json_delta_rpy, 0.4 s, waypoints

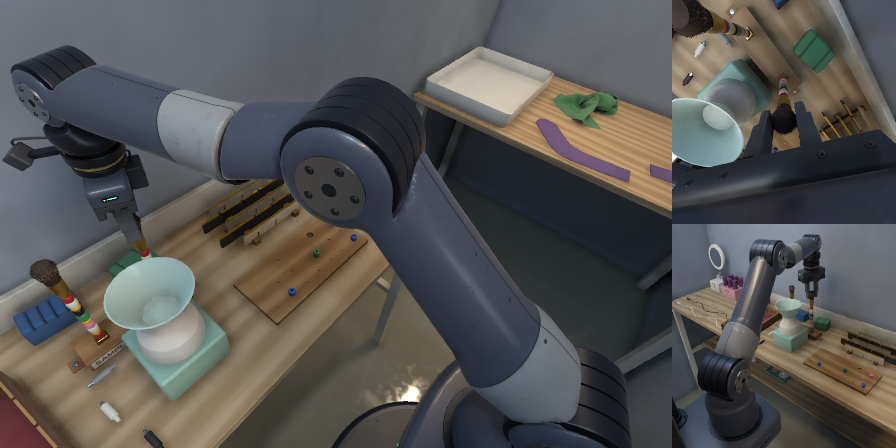R 668 112 219, 1 0 -100, 89 -46 1, 29. Base. Camera 225 267 659, 33 -59 -73, -82 -56 8

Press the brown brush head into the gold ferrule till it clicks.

{"arm": {"position": {"x": -0.8, "y": -0.1, "z": -3.7}, "rotation": {"roll": 0.0, "pitch": 0.6, "yaw": 0.0}, "grip": 0.36}, "base": {"forward": -0.1, "left": 0.2, "turn_left": 0.0}}
